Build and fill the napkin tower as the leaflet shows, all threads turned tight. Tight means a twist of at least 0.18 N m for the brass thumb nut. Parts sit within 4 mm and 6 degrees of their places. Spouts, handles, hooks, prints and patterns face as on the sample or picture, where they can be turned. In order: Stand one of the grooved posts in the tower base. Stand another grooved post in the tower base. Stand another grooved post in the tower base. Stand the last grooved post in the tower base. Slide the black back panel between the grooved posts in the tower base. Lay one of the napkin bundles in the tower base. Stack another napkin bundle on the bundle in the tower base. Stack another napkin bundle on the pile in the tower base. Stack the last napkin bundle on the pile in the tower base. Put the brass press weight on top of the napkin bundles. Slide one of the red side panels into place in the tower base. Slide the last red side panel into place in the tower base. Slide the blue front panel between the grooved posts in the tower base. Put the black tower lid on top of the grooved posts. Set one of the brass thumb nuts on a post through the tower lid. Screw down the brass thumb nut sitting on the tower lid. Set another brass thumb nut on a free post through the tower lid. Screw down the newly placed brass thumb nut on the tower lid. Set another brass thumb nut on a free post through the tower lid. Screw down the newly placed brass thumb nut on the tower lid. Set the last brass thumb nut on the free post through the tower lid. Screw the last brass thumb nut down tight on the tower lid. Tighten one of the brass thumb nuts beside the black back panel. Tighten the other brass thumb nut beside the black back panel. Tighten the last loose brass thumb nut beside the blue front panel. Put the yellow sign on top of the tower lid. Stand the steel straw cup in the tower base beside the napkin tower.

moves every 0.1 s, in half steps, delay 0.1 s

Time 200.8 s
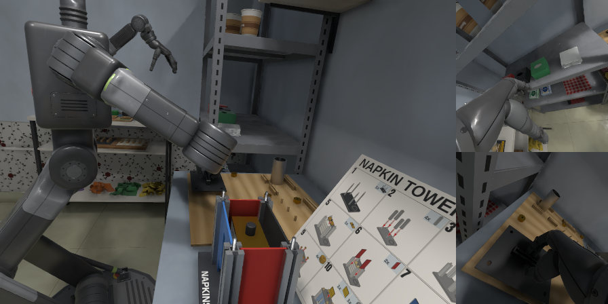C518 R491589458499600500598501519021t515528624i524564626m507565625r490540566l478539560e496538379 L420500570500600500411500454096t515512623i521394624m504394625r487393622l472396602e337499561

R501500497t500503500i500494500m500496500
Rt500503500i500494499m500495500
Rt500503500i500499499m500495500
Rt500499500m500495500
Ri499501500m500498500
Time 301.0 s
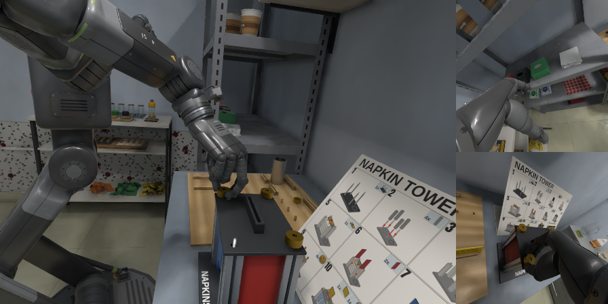C518 R505553359501600500585499448015t516532624i525561625m506564626r490543556l478542551e440478311 L420500569500600500411500454096t515512623i521394624m504394625r487393622l472396602e337499561

hold
R500498500501500502500t503525490m499485493
Rt502512496i498494498m500492497
Rt499500500i500501500m501500500
Rt500499500m500501500
R499498503500494500500t499499500i500501500m500502500
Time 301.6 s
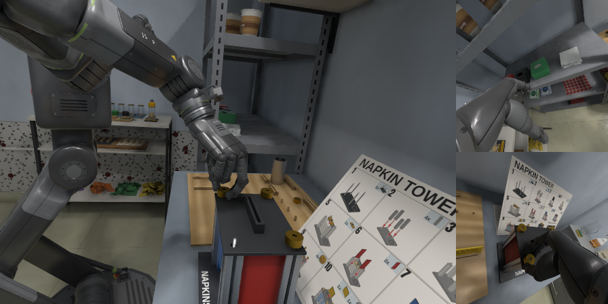C518 R505552359501600500585499448019t516530624i525563626m507565626r490543556l478542551e440478311 L420500569500600500411500454096t515512623i521394624m504394625r487393622l472396602e337499561

R501498502500474500500t500499500i500501500m500502500
R500500500498452501500t500497500i500502500m500503500
R500500500498428501500t500495500i499507499m500505499r500499502l500499501
R501500502501414502500i499507499m500502499r500498506l501498505
R502498499501418502500t499497500i499504500r500498504l500499504
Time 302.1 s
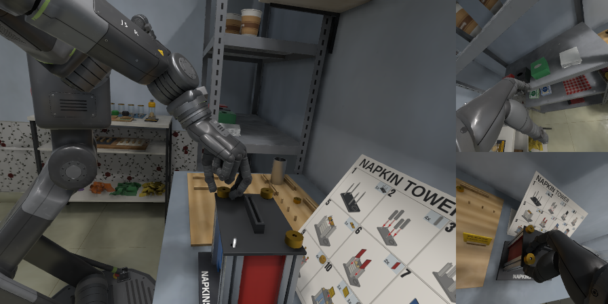C518 R504553359500600499599500484028t516526624i524568625m506570626r490543557l478541551e432472312 L420500569500600500411500454096t515512623i521394624m504394625r487393622l472396602e337499561

R502498499502430499500r500498506l500499503
R503500501502436499500i500499500r500499505l500500502e511426541
R504498500502448499500e525434541
R508496498499462498500i500499500l500500502e513472518
R505498497499470498500r500500501e488522486
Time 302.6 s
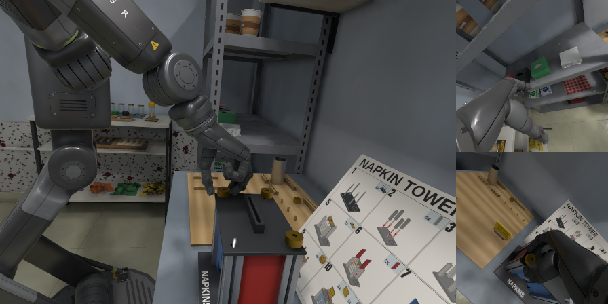C518 R505552358500600499591500542030t515524624i524570625m506570625r490540565l478540557e430455320 L420500570500600500411500453096t515512623i521394624m504394625r487393622l472396602e337499561

R500500500500470500500l500500502e473558464
R500500500500468500500r500500501
R501500502500468500500
R504500503500462500500t500505500i500495500m500495500l501499501
R504500503500454500500
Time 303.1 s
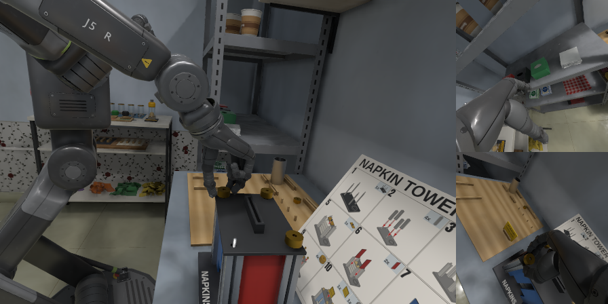C518 R505552358501600500576500566028t515525624i524568625m506569625r490540566l478540559e425471312 L420500569500600500411500454096t515512623i521394624m504394625r487393622l472396602e337499561

R504500503500454500500t500505500i500495500m500495500
Rt500504500i500495500m500495500
Rt500499500i500495500m500499500
Rt500501500i500499500
R500500500498512501500t500511497i499495498m500495498r500500499l500500499
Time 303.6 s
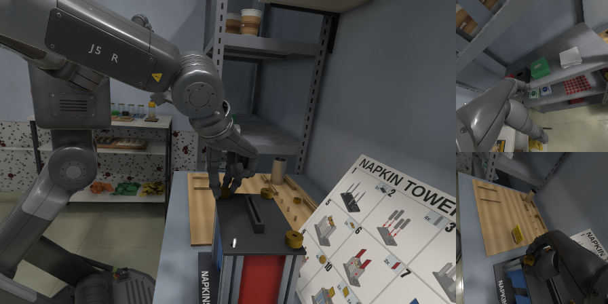C518 R505552358501600500561499579021t515528625i524562626m506565626r490540566l479539559e426478309 L420500569500600500411500453096t515512623i521394624m504394625r487393622l472396602e337499561

R500500500498538501500t502522493i498491497m499490496r500500497l500500498
R500500500500552500500t503528489i498486495m499486494l501500497
R501498502502544499500m499486494r500500497e506426530
R503498501500532500500i497485495m500485494r500500497l501501497
R503498501500528500500r500500497
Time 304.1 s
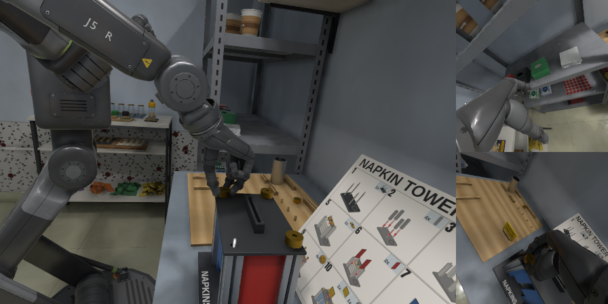C518 R505553358500600500583500555016t514532624i525562625m506564625r490540562l479539556e427463315 L420500569500600500411500453096t515512623i521394624m504394625r487393622l472396602e337499561

R503498501500528500500r500500497l500500498e523438538
R503498501500526500500r500500497l500500498e520452532
R501498502501526502500e505482511
R499500503501528502500t504526490r500501497l500501498
R501500502500544500500
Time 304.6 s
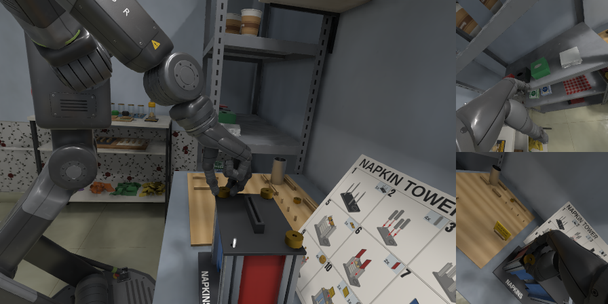C518 R505553359500600500594500534016t514532624i524561625m506564625r491540558l479540553e429456319 L420500570500600500411500454096t515512623i521394624m504394625r487393622l472396602e337499561

R501500502500560500500
R501498502500568500500t506526490m499485493r499501499l500501499
R501498502500570500500
R503498501500568500500
R501498502500562500500r500502499l500501500
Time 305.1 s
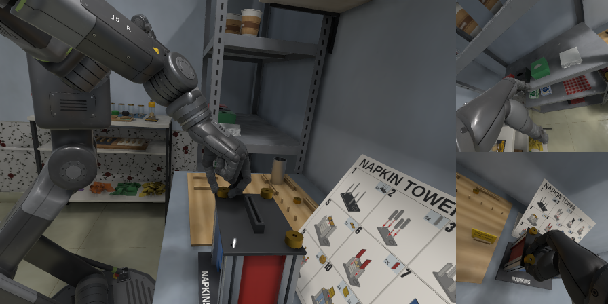C518 R505553359501600500598499479016t514532624i524561626m506563625r490542557l478541551e430472311 L420500569500600500411500453096t515512623i521394624m504394625r487393622l472396602e337499561

R501498502500556500500
R500498500500550500500
R500498500501532502500
R500498500499512503500
hold
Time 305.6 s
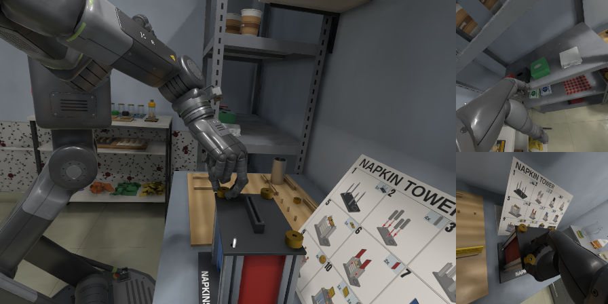C518 R505553359501600500585499448016t513532624i524561626m506564625r490543556l478542551e440478311 L420500569500600500411500453096t515512623i521394624m504394625r487393622l472396602e337499561

hold
Rt505520493i498489496m500489495
R500496500t502507499i499496499m500496499
Rt500499500i500501500m500501500
R500494500t500499500i500501500m500501500
Rt500499500i499502500m500502500
R500492500t500501500i499499500m500499500
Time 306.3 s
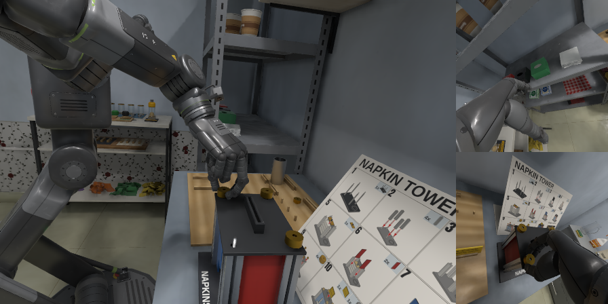C518 R505552359500600500585500448020t513530624i525564626m506566626r490543556l478542551e440478311 L420500569500600500411500454096t515512623i521394624m504394625r487393622l472396602e337499561

R501478502500498500500t500498499i499501499m500502499
R504462504500494500500t501492500i499508499m500508500r500498503l501498502
R512454514500482500500m500507500r500499503l500499503
R521458525500470500500t501494501i500506500r500498506l501498505
R535482539500464500500t501497500r500500504l500499504
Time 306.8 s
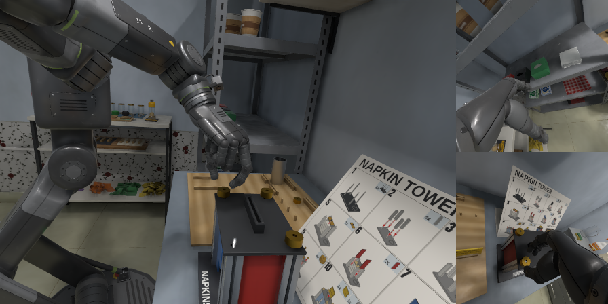C518 R506544360501600500589499455034t514523624i523572625m506572626r490542559l478541553e437477311 L420500569500600500411500454096t515512623i521394624m504394625r487393622l472396602e337499561

R546506548500462500500t501499500r500499503
R552526555501462502500r500500502l500500502
R553532557500462500500m501500500r500500502
R552534559500462500500r500500502l500500502
R552532559500462500500r500500502
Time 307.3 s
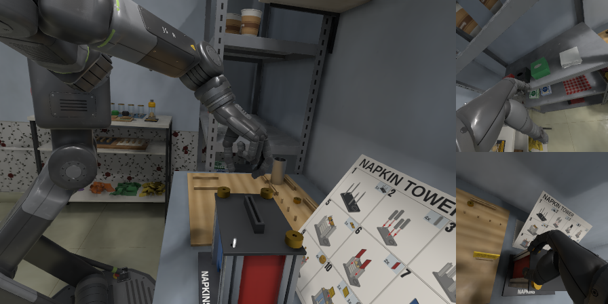C518 R517548373500600500599500487036t515521624i524572625m506573626r490541564l478540558e451486312 L420500570500600500411500453096t515512623i521394624m504394625r487393622l472396602e337499561

R553532561502462499500
R552534559502464499500r500499501l501500501
R552534559500464500500r500499501
R552534559500462500500
R552534559499462498500
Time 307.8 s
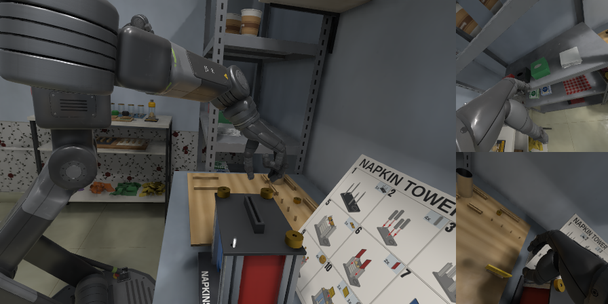C518 R530556389499600500598501521036t515521624i524572625m507573626r490540566l479540559e466501318 L420500569500600500411500454096t515512623i521394624m504394625r487393622l472396602e337499561

R552534559501462497500
R552534559502462499500
R552532559500462500500
R550532560500462500500
R550534560500462500500
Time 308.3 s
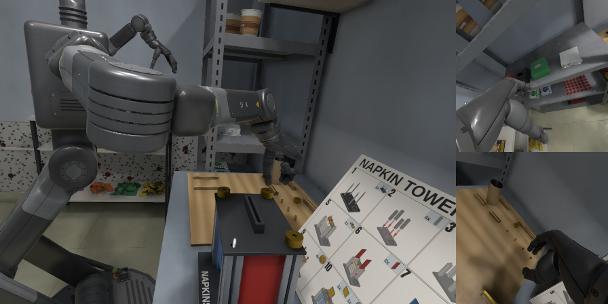C518 R543565404499600500585501553036t515521624i524572625m507573626r490540566l479540560e478516329 L420500570500600500411500453096t515512623i521394624m504394625r487393622l472396602e337499561

R551534557499464498500e545540558
R551532557501464497500
R551532557501462497500
R551532557500462500500
R551534557500462500500
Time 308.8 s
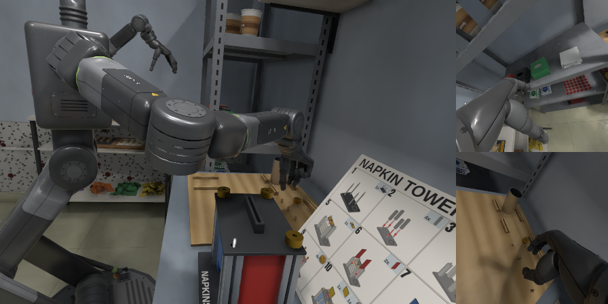C518 R556574419500600500563500578036t515521624i524572625m507573626r490540566l479540560e489526347 L420500570500600500411500453096t515512623i521394624m504394625r487393622l472396602e337499561

R552532559499462498500
R551534557499462498500
R548534552499464498500
R530536534501474497500
R515536517501484497500
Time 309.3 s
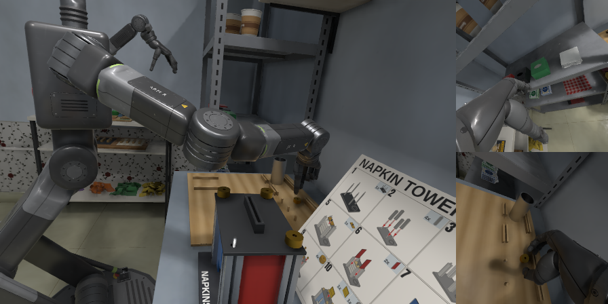C518 R569583434499600500535501594036t515521624i524572625m507573626r490540566l479540560e498531372 L421500570500600500411500453096t515512623i521394624m504394625r487393622l472396602e337499561

R504524500
R501508497500498500500
hold
hold
hold
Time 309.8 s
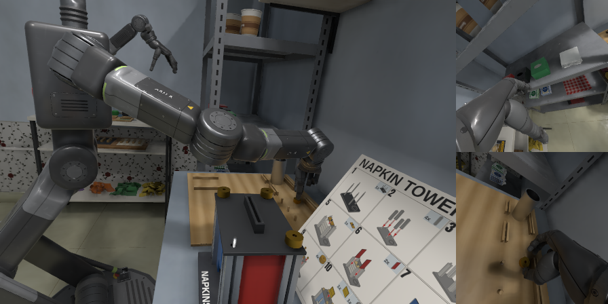C518 R570588436500600500530500595036t515521624i524572625m507573626r490540566l479540560e498531376 L420500570500600500411500454096t515512623i521394624m504394625r487393622l472396602e337499561

hold
hold
R499498494
R498498492
hold
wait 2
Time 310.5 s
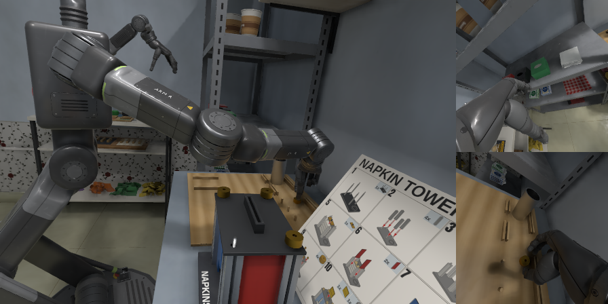C518 R570588435500600500530500595036t515521624i524572625m507573626r490540566l479540560e498532375 L420500570500600500411500454096t515512623i521394624m504394625r487393622l472396602e337499561

R498514501500498500500
R497528504t500503500i500497500m500496500
R496532502502498499500t500505500i500495500m500494500
R500522500501498497500i500495500m500494500
R499512498t500504500i500495500m500494500
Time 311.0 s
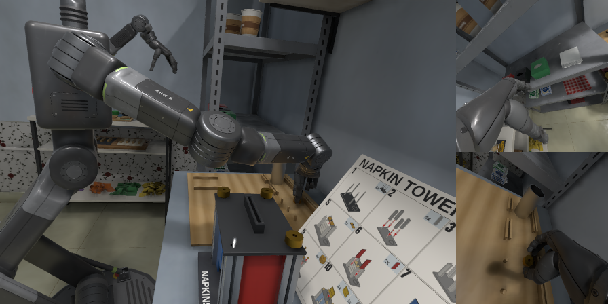C518 R570593435500600500529500596029t515525624i524569625m507568626r490540566l479540560e498534377 L420500570500600500411500453096t515512623i521394624m504394625r487393622l472396602e337499561

R499504498500500500500t500504500i500495500m500494500
Rt500504500i500495500m500494500
R499498498t500504500i500495500m500499499
Rt500499500i500495500
Ri500495500
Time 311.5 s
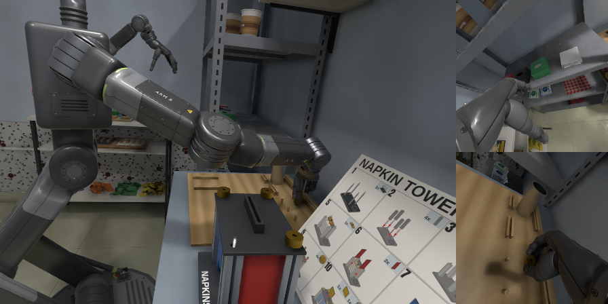C518 R569594435500600500529500596020t515528625i524562626m507564626r490540566l479540560e498534377 L420500570500600500411500454096t515512623i521394624m504394625r487393622l472396602e337499561

Rt500505499i500499499m499497499
Rt501513497i499497499m499494499r500500498l500500498
Rt502516496i499497498m499494498r500500497
R499488498t501514496i499495498l501500497
R499472498i499494498m500493497r500500497
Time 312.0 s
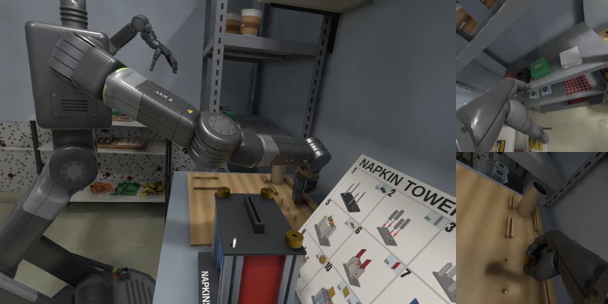C518 R569594435500600500529500596017t515530624i524561625m506563625r490540564l479540558e498534377 L420500570500600500411500454096t515512623i521394624m504394625r487393622l472396602e337499561

R498448496500502500500m500492497r500500497l501500498
R496426493500506500500r500500497l500500498e506470462
R489412478500510500500t500513496r500500497l500500498
R480406459500512500500t500514496r500500497l500500498
R468414435500514500500t500515496i499493498m500491497l500501498
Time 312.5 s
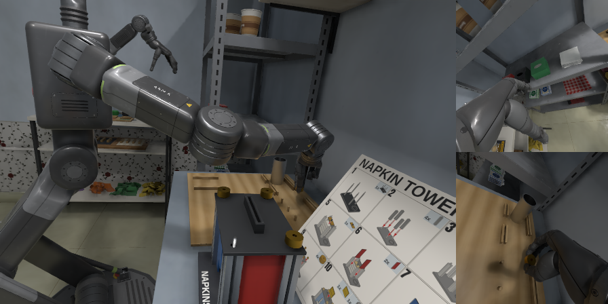C518 R569580434500600500532500595017t515530624i524560625m506563625r490540560l479540555e498529369 L421500570500600500411500453096t515512623i521394624m504394625r487393622l472396602e337499561

R459428418501516502500t501516495i499492497m500490496r500501498l500501498
R452448408501516502500t501517495l500501498
R450458404501514502500
R449462402500514500500i498493498r499501499l500501499
R449462402500514500500
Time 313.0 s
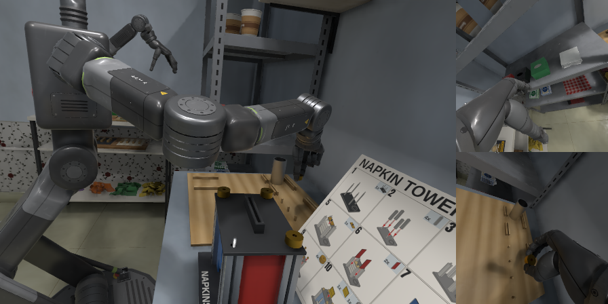C518 R558563413501600500545500589016t515530624i524559625m506563625r491541557l479541552e489522343 L420500570500600500411500454096t515512623i521394624m504394625r487393622l472396602e337499561

R448462401501514502500
R448462401501514502500r500502499
R448462401500516500500
R449462402500516500500
R450462404501514502500
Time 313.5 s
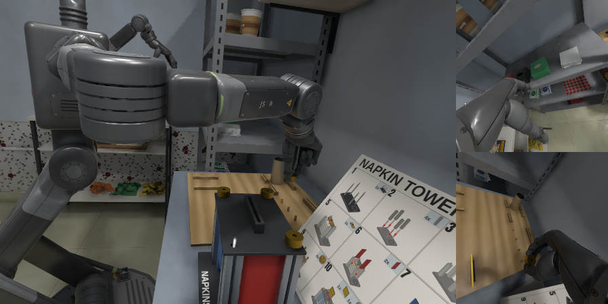C518 R544553385501600500558499582016t515530624i523560625m506563625r490543556l478542551e466501318 L420500569500600500411500454096t515512623i521394624m504394625r487393622l472396602e337499561

R451462401499514503500e414414462
R452464403498514501500e414428471
R452464403500516500500e412432479
R449464402501516502500e412442485
R451464401499516503500
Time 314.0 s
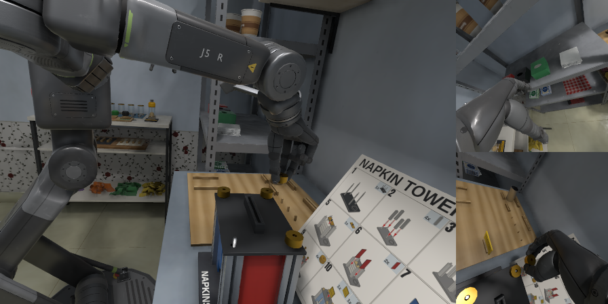C518 R532544362501600500567499574016t515530624i523560625m506563625r490543556l478542551e448485312 L420500569500600500411500453096t515512623i521394624m504394625r487393622l472396602e337499561

R450462404498514501500
R452462403500514500500
R452468403500516500500
R452480403499516503500
R456508412499516503500
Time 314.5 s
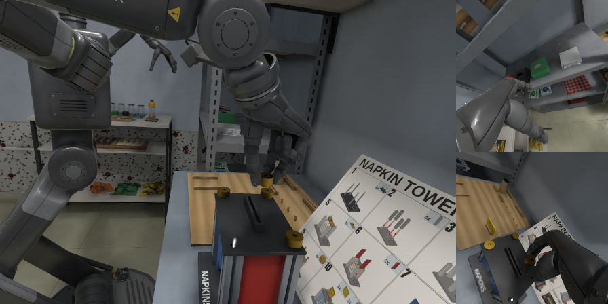C518 R519535336501600500577499564016t515530624i523560625m506563625r490543556l478542551e426477310 L420500569500600500411500454096t515512623i521394624m504394625r487393622l472396602e337499561

R465544430500518500500
R480564459500514500500
R492560479498508501500
R499540494498504501500
R501518502
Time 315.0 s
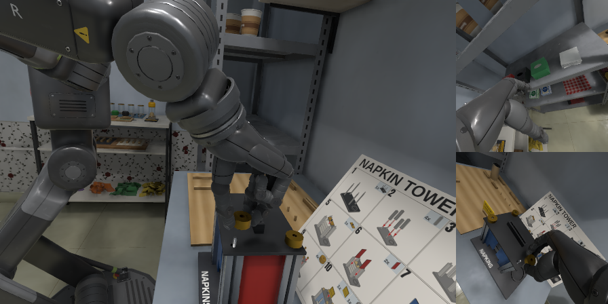C518 R511545321501600500584499554016t515530624i523560625m506563625r490543556l478542551e418479309 L420500569500600500411500454096t515512623i521394624m504394625r487393622l472396602e337499561

Rt500517495i499493498m499489495
hold
hold
hold
R503498501
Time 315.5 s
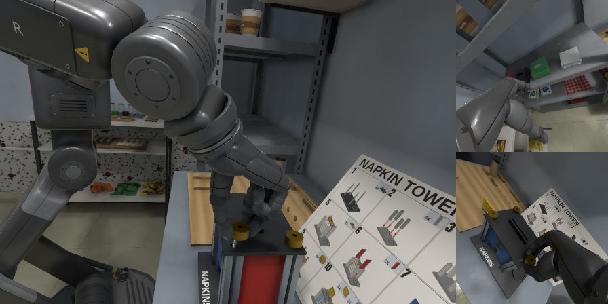C518 R511548321501600500585500553016t515530624i523560625m506562625r490543556l478542551e418479309 L420500569500600500411500454096t515512623i521394624m504394625r487393622l472396602e337499561

hold
hold
hold
hold
hold
hold
R503498505
R504498507
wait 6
R496502506
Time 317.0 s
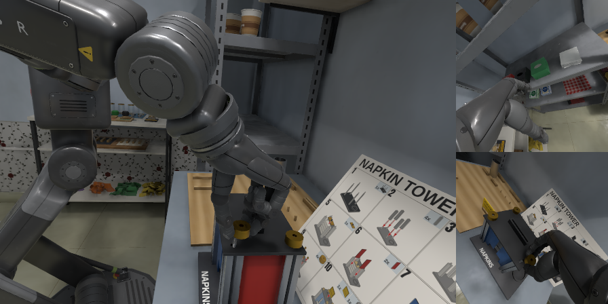C518 R511548321501600500585500553016t515530624i523560625m506562625r490543556l478542551e418479309 L420500569500600500411500453096t515512623i521394624m504394625r487393622l472396602e337499561

R495506512501500497500
R495508512
R497510508
R498512505
R501510502
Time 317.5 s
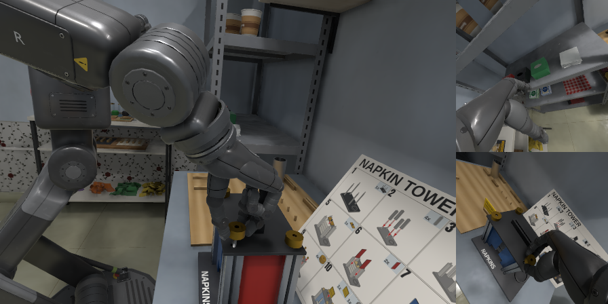C518 R510550323502600500585498553016t515530624i523560625m506562625r490543556l478542551e417480309 L420500569500600500411500454096t515512623i521394624m504394625r487393622l472396602e337499561

R503506501
hold
hold
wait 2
R500504500499508503500t499515496i499494498
R501508497499518503500e504472507
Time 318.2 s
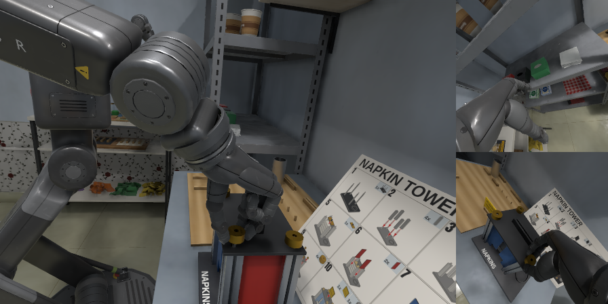C518 R510551323502600500585498553016t515530624i523560625m506562625r490543556l478542551e417480309 L420500569500600500411500453096t515512623i521394624m504394625r487393622l472396602e337499561

R501506497499536503500t499514496i499495498m500490495
R501502497498550501500t499513496
R499500498500552500500
R498500496500548500500t499512497m500490496e527422536
R500500496500544500500
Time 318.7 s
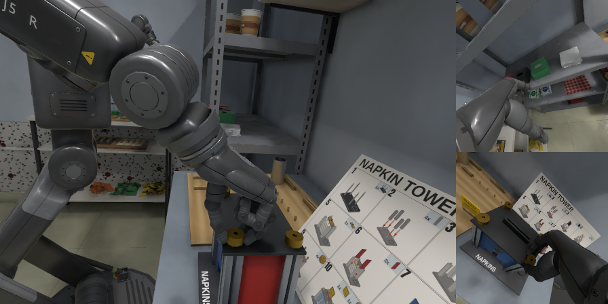C518 R510552323500600500598500521017t514530624i524560625m506563625r490543556l478542551e421462316 L420500570500600500411500453096t515512623i521394624m504394625r487393622l472396602e337499561

R500500496500542500500t500508498i499496499m500493497e568404565
R499500498500538500500t500502499i500499499m499498499
R500500500500534500500t499500500i500501500m499500500e606410597
R500500500501532502500t499499500i500501500m499501500
R500500500501528502500t499498500i500501500m500501500e579458575
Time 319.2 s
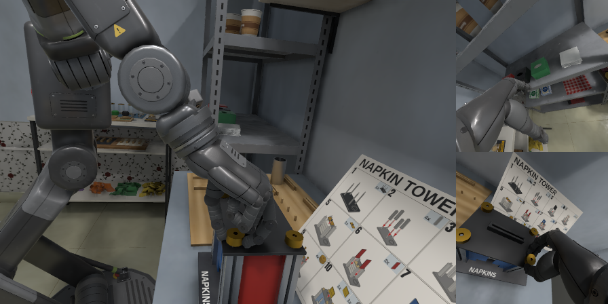C518 R510552323501600500599499487019t515529624i524562625m506565625r490543556l478542551e443441336 L420500570500600500411500453096t515512623i521394624m504394625r487393622l472396602e337499561

R499500498498516501500t500497500i500502500m500502500
R499500498t500496500i499506500m500504500r500499502l500499501
Rt501497500i499507500r500498504l501498503
Ri499506500m500502500r500499503l501498506
Ri500502500r500499506l500500504
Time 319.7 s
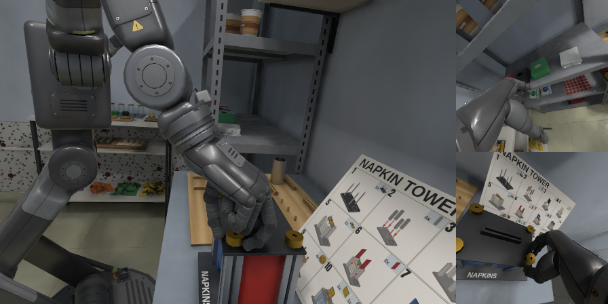C518 R509552323500600500597500477029t514525624i523569625m506570626r490541559l479540553e449438341 L420500569500600500411500454096t515512623i521394624m504394625r487393622l472396602e337499561

Ri500499500l500500502
Rr500499505l500500502
R507500496r500500502
R512500492r500500502l500500502
R520500504
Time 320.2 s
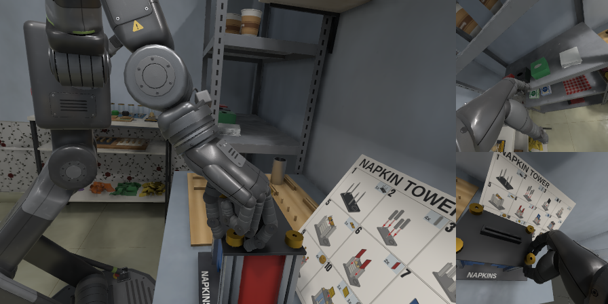C518 R510552323500600500597500478030t515525624i523569625m506570626r490540565l478540558e449438341 L420500570500600500411500453096t515512623i521394624m504394625r487393622l472396602e337499561

R528500520
R531498522l501500501
R531498514
R529498499t502506500
R527498487t501508499l500499500
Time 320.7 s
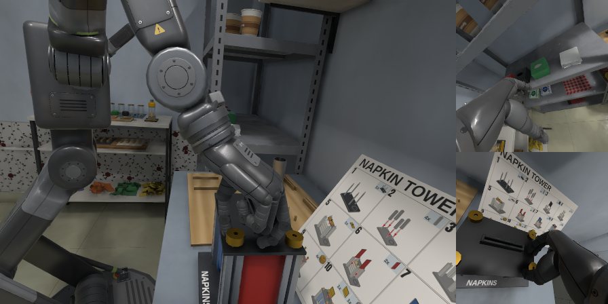C518 R516552325500600500597500477035t515519625i523569625m506570626r490540566l479540559e454439343 L420500570500600500411500454096t515512623i521394624m504394625r487393622l472396602e337499561

R521498479t499509499
R512500474
R499500471500500500500t494506499
R488502472t493502499
R479502479t492498500
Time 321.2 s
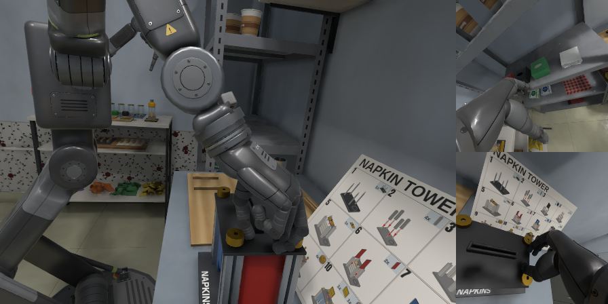C518 R519552321500600500597500477022t520532623i523569625m506570626r490540566l479539559e450442337 L420500570500600500411500453096t515512623i521394624m504394625r487393622l472396602e337499561

R472502489t492493501
R471502501t494490502
R473504513t497487502
R480502523t500485502
R490502529t504487502
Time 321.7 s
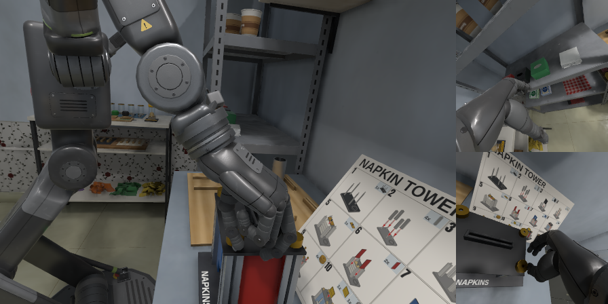C518 R514552319501600500597499477023t509532623i523569625m506570626r490540566l479539559e447441337 L420500569500600500411500454096t515512623i521394624m504394625r487393622l472396602e337499561

R503500530t506491502
R514498524t507497501
R521500516t505501500
R524500508t503505500
R523500497t501507500
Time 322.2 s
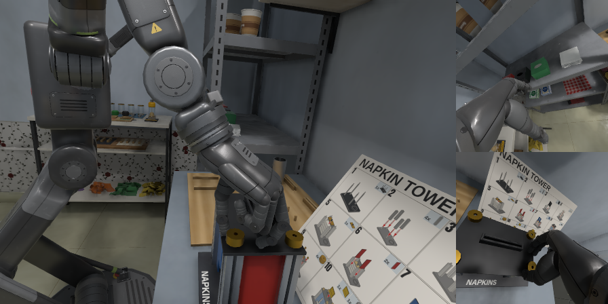C518 R515552325500600500597500477037t516517625i523569625m506570626r490540566l479539559e454439344 L420500570500600500411500453096t515512623i521394624m504394625r487393622l472396602e337499561

R523498488t499507499
R517500480t498507499
R512500474t496508499
R499500471t494507499
R489500470t491505499
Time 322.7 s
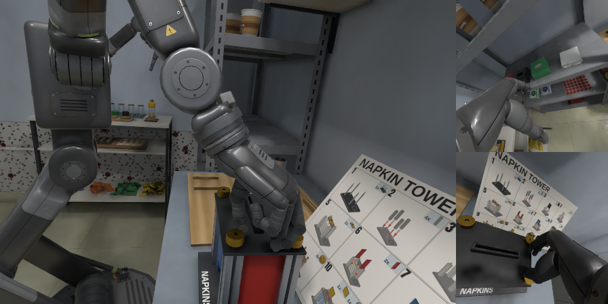C518 R519552322500600500597500477028t522526624i523569625m506570626r490540566l479539559e452441339 L420500570500600500412500453096t515512623i521394624m504394625r487393622l472396602e337499561

R478502478t490500500
R472504489t491495500
R471504501t493491501
R475502512t497488502
R482502522t500487502
